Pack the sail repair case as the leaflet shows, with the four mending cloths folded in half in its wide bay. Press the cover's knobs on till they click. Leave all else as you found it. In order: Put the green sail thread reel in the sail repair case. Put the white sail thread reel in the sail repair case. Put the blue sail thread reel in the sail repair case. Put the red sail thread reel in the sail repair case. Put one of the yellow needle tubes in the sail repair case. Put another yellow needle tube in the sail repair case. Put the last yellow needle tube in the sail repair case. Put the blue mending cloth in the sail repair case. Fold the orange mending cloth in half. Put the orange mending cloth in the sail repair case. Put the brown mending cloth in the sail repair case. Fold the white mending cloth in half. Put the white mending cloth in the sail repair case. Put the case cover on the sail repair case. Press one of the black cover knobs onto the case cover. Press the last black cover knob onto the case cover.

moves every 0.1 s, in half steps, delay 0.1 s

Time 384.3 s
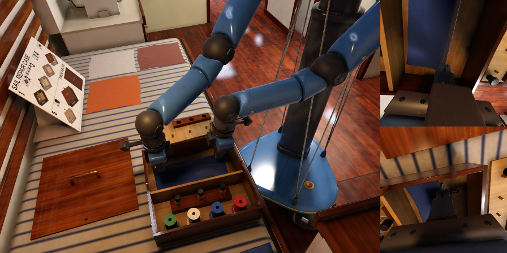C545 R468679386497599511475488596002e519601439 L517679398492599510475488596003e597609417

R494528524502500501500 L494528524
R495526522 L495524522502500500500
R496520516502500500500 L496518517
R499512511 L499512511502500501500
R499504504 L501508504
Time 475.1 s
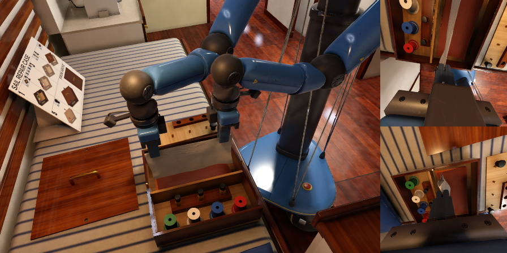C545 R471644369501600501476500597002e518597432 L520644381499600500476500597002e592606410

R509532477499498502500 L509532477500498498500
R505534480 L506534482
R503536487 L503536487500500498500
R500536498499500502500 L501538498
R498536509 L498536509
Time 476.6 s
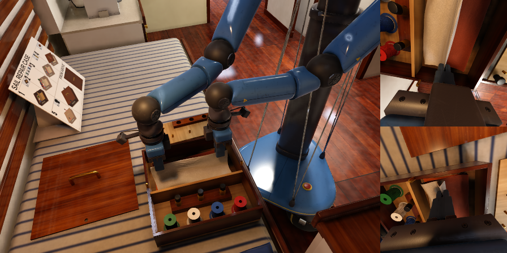C545 R469670380501600494475506597002e520608444 L517670392502600495475506597002e593609417

R493528531 L493528531
R493528529496500499500 L493528531496500499500
R493530529496500499500 L494528526496500499500
R492530527496500499500 L494528526
R494528524 L494528524498500499500
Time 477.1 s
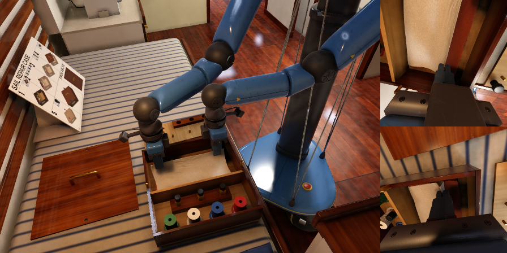C545 R467678387502600491475509596002e521613450 L516678400503600491475509596002e591608421

R495524522496500501500 L495524522496500499500
R496518517 L496518517
R499512511 L499512511
R499504504
L500502502
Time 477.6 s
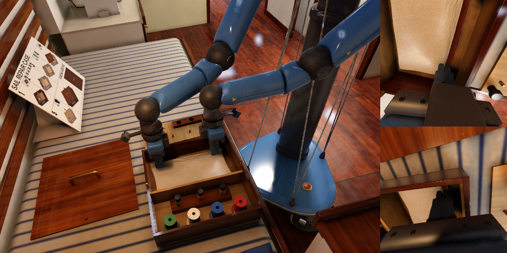C545 R466682391501599489475511596002e522615453 L515682404504599489475511596002e589607423

hold
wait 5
L500500502
hold
hold
hold
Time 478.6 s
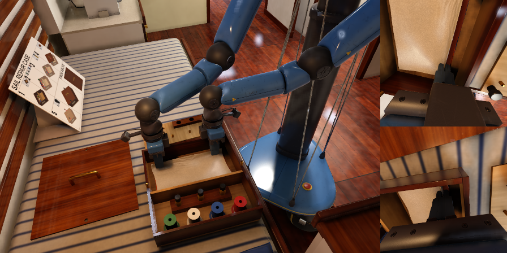C545 R466682391501599489475511596002e522615453 L514683404504599490475511596002e589607423

R500500500500500500512 L502498500500500500512
hold
L500500500
hold
hold
hold
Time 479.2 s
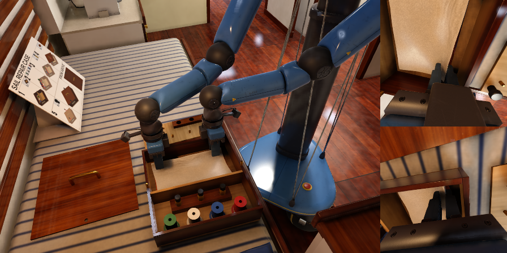C545 R466683391501599489475511596014e522615453 L515683404504599490475511596014e589607423

R500494502 L500494502
R499486506500500498500 L499486506
R498476509 L500476508
R498466507502500500500 L499464506
R500458502504500501503 L500458502504500501500
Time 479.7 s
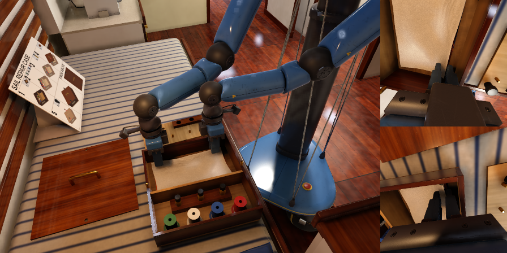C545 R465678393502599489476511596014e522615454 L514677405503599490475511596014e591608424

R501456498506500501500 L500458498506500501500
R503458495507500502507 L502458493507500502500
R503460489507500502500 L501458489507500502500
R502460485507500502513 L505460486507502502500
R501460485507504502500 L508462484505504503500
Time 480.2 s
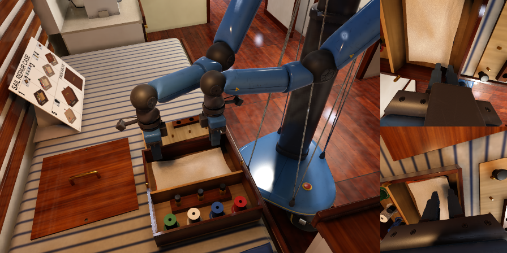C545 R466666391500600495475505597027e521613451 L515666403501600496476504597014e592610422

R499464488505506503506 L514466482503506503500
R497466488503508503500 L518468481503508505500
R498470490501508506505 L522470480503508505500
R498476492501506504500 L522476482501506504500
R497482495500504502500 L519482485501504504500
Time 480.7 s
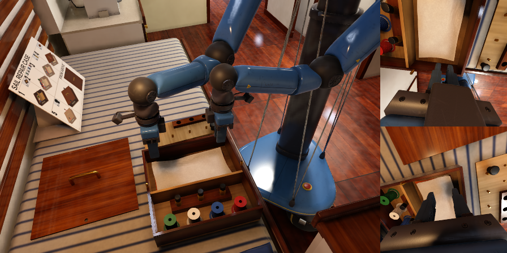C545 R465658388496600498482501598038e521611447 L520657398496600498482501598014e598613419

R495488497500504502500 L514488490501504504500
R498492499 L509494494
L503498497
hold
R500500500
hold
R495496503500500502500 L510498500
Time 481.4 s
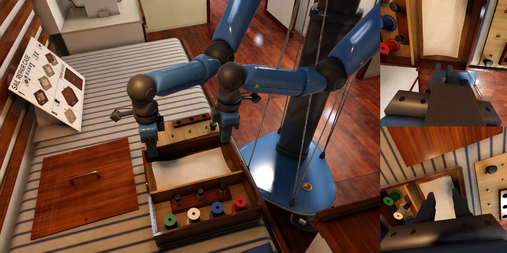C545 R465656387496600498484501599038e520610446 L522656397495600499484500599014e600615419

R483490508501500504500 L524498498499502502500
R469480516499502506500 L544498495499502506500
R454468524499502511500 L565496494500502508500
R446464530499502513500 L573496496499504511500
R441462535499502513500 L575498496497504513500
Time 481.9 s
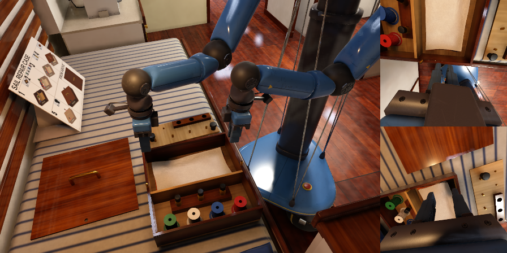C545 R456651391489599498484500599038e517609448 L533655395489599499485500599014e613623421

R437462536499500513500 L569498495499504513500
R435464537499500513500 L559498496499504511500
R435466537497502513500 L549502498499506511500
R435468539497502513500 L543508500499506511500
R436468541499500513500 L541512506499504511500
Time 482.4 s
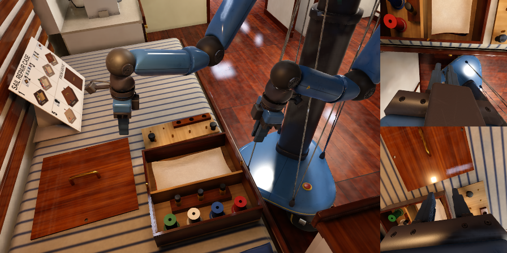C545 R439641401478597497486500599038e511607452 L550655394477597498490500600014e632630425

R436468541499500513500 L538518511499504511500
R438472540499500513500 L530522513500504510500
R444476539499500513500 L522522515500504508500
R454482532499500511500 L514520513500504508500
R468486522499500506500 L507516511499502506500
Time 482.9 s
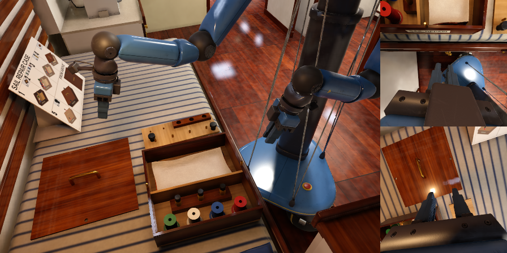C545 R422634412467594496486500599038e505605456 L558660398468595498494500600014e645633431

R481492513499500504500 L503508505
L503502503
hold
L500500500500502500500
hold
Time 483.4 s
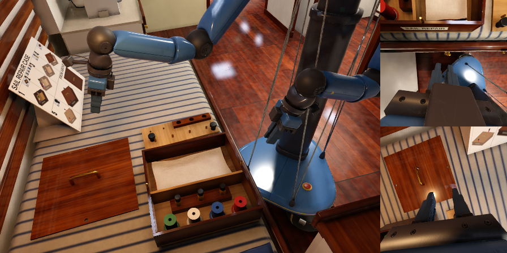C545 R419632414464593495486500599038e504604457 L559662399466594498495500600014e647633431

hold
B502502505
B507506519
R501498498 B514513537
B519518550
